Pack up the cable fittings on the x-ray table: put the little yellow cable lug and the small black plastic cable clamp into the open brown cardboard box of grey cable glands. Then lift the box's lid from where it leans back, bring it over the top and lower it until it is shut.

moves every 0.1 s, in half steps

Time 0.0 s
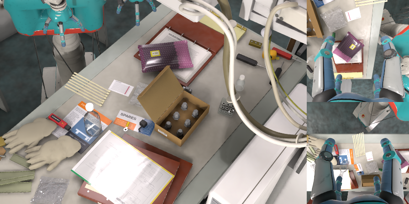C555 R419818558501600501600499509126t500427623i572500623m500572623r428500623e357785590 L488820587501600500400500492126t500573623i573500623m500427623r427500623e526797641

R499498502 L499498502t500499500i499500500m500501500r501500500
L494510485498496499500t500491500i491500500m500509500r509500500
L488528459497492500500t500488500i488500500m500512500r512500500e495498474
L481544436497488500500t500489500i489500500m500511500r511500500
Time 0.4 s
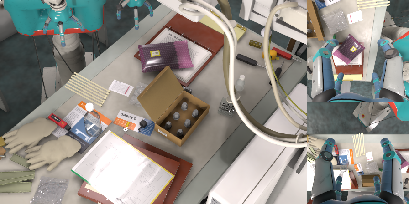C555 R418818558501600501600499509126t500427623i572500623m500572623r428500623e356785590 L486824581500600499401500488112t500563623i563500624m500437624r437500624e525796638

L479554422496486499500t500492500i489500500m500511500r511500500
L475558416494484498500t500494500i489500500m500511500r511500500
R500496503 L475558416494482498500t500495500i489500500m500511500r511500500
L475558416496482499500t500495500i489500500m500511500r511500500
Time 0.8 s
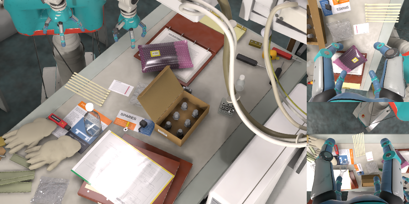C555 R419818558501600501600499509126t500427623i572500623m500572623r428500623e356785590 L481837563502600496403501476092t500555624i551500623m500449623r449500623e520794627

L475558416494482498500t500494500i489500500m500511500r511500500e461490436
L475556416495478496500t500492500i489500500m500511500r511500500
L476556415496474492500t500491500i488500500m500512500r512500500
L477556413497472490500t500491500i488500500m500512500r512500500
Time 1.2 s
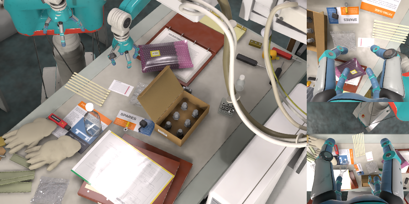C555 R419818558501600501600499509126t500427623i572500623m500572623r428500623e357785590 L476850544507600495409504460070t500546624i538500624m500462624r462500624e511793612

L477556413497470490500t500492500i488500500m500512500r512500500
L476556415498468489500t500488500i494500500m500506500r506500500e428518419
L479556414500466490500t500488500i494500500m500506500r506500500e421526419
L485558416499466492500t500490499i498500499m500502499r502500499
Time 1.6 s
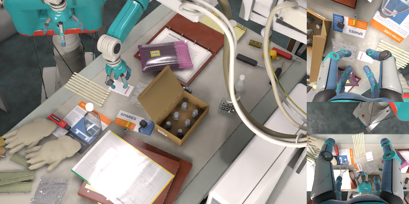C555 R419818558501600501600499509126t500427623i572500623m500572623r428500623e357785590 L471863525515599498422511439047t500532624i529500624m500471624r471500624e496797594

L497562420498464496500t500491497i483500495m500517495r517500495
L512568427496464502500t500496500i499500500m500501500r501500500
L526572435495466506500t500492498i489500496m500511496r511500496
L535572446494470511500t500500501i506500502m500494502r494500502
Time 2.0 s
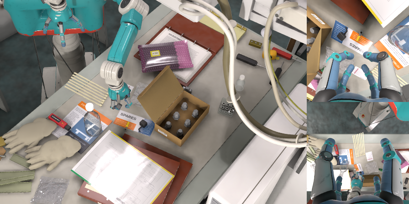C555 R419818558501600501600499509126t500427623i572500623m500572623r428500623e357785590 L475878510513599500440508420031t500524622i520500621m500480621r480500621e486811580

L538572456493472512500
L530566470494480511500
L515558486496490505500
L505536496
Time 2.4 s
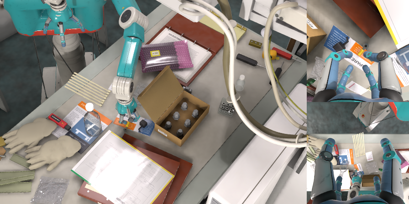C555 R419818558501600501600499509126t500427623i572500623m500572623r428500623e357785590 L479892504507600499450502414039t500527623i526500623m500474623r474500623e486824576

L502514501
hold
hold
hold
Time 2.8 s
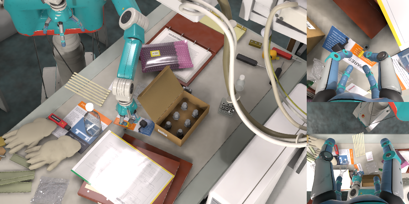C555 R419818558501600501600499509126t500427623i572500623m500572623r428500623e357785590 L480893504507600498450502414039t500527623i526500623m500474623r474500623e486825576

hold
hold
L500492503
hold
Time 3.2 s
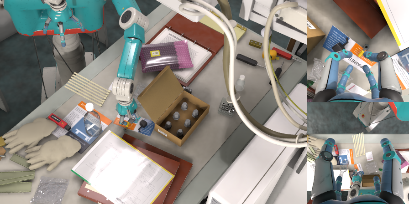C555 R419818558501600501600499509126t500427623i572500623m500572623r428500623e357785590 L480893504507600498450502414039t500527623i526500623m500474623r474500623e486825576

hold
hold
L491502496500496500500
L483508490499494502500
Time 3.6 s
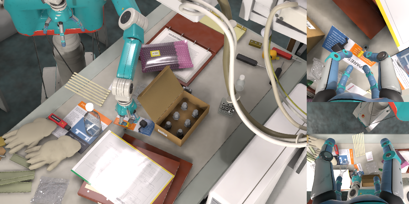C555 R419818558501600501600499509126t500427623i572500623m500572623r428500623e357785590 L479893503507600498451502413039t500527623i526500623m500474623r474500623e485825575

L486512492499494502500
L494514498
L499508502
hold
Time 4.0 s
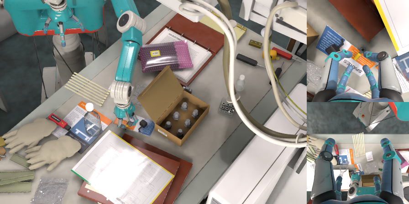C555 R419818558501600501600499509126t500427623i572500623m500572623r428500623e357785590 L477896503507600498453501412039t500527623i526500623m500474623r474500623e483828574

hold
hold
L500502500
L502506501
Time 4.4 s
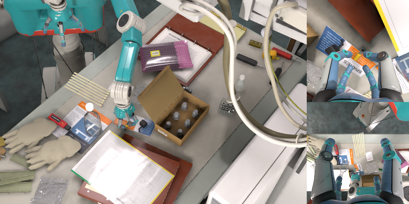C555 R419818558501600501600499509126t500427623i572500623m500572623r428500623e357785590 L477896502507600498453501412039t500527623i526500623m500474623r474500623e483828574

L500508503
L500508503
L500510503
L502510501
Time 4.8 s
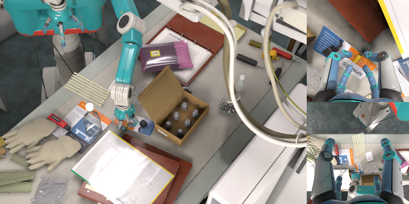C555 R419818558501600501600499509126t500427623i572500623m500572623r428500623e357785590 L477899503507600498453501412039t500527623i526500623m500474623r474500623e484830574

L502508501
L499508502
L499508502
L499508502
